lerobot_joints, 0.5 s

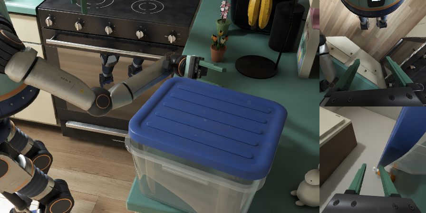R joints 47 24 -26 61 -71 -93 -29, 558 -528 195, 7 -96 27, -30 -27 -91, 40. L joints 126 6 -89 85 126 -97 82, 346 -33 270, 0 0 -100, 0 100 0, 80. Torso joints 366. Camera -68 -1200 807, 42 66 -62, 85 -52 2
{"right_j1.pos": 46.6, "right_j2.pos": 23.9, "right_j3.pos": -26.1, "right_j4.pos": 61.4, "right_j5.pos": -70.8, "right_j6.pos": -92.5, "right_j7.pos": -29.2, "right_grip.pos": 49, "left_j1.pos": 126.0, "left_j2.pos": 5.9, "left_j3.pos": -89.3, "left_j4.pos": 85.0, "left_j5.pos": 125.5, "left_j6.pos": -96.9, "left_j7.pos": 81.5, "left_grip.pos": 100, "t1.pos": 365.8}

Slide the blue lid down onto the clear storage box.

{"right_j1.pos": 41.1, "right_j2.pos": 28.5, "right_j3.pos": -23.9, "right_j4.pos": 70.2, "right_j5.pos": -69.1, "right_j6.pos": -92.8, "right_j7.pos": -31.8, "right_grip.pos": 50, "left_j1.pos": 126.0, "left_j2.pos": 5.9, "left_j3.pos": -89.3, "left_j4.pos": 85.0, "left_j5.pos": 125.5, "left_j6.pos": -96.9, "left_j7.pos": 81.6, "left_grip.pos": 100, "t1.pos": 365.8}
